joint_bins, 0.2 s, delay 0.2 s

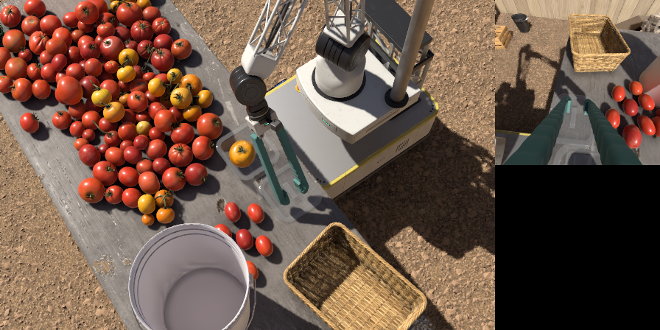R joints -17 4 130 44 45 -104, 541 355 67, 1 51 -86, 100 -1 0, 42. Torso joints 159. Camera 974 955 1895, -18 -38 -91, -82 56 -7

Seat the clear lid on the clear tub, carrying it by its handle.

128 131 131 132 124 122 57 128
